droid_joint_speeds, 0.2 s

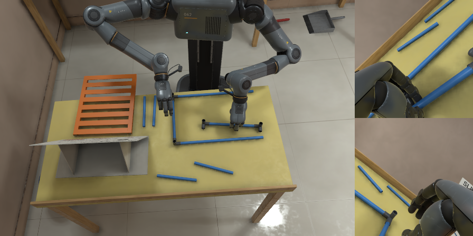R joints 75 83 -104 140 -6 -55 108, 518 -115 902, 41 10 -91, 88 19 42, 29, tips 17 24 123, 26 70 124, 6 70 124, -13 40 67. L joints 12 49 -35 129 16 -81 57, 506 184 800, -1 0 -100, -100 -5 1, 7, tips 16 -31 124, 24 -54 125, 6 -55 124, -13 -41 58. Torso joints 568. Base. Camera 1207 94 2051, -49 -12 -86, -14 99 -6

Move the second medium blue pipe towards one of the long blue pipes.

[0.00, -0.02, 0.00, -0.02, 0.00, 0.00, 0.00, 0.70, 0.000, 0.000, 0.000, 0.000, 0.000, 0.000, 0.000, 0.000, 0.000, 0.000, 0.000, 0.000, 0.03, 0.15, 0.08, 0.11, 0.22, 0.02, -0.08, 1.00, 0.000, 0.000, 0.000, 0.000, 0.000, 0.000, 0.000, 0.000, 0.000, 0.000, 0.000, 0.000, 0.003, 0.000, 0.000, 0.00]
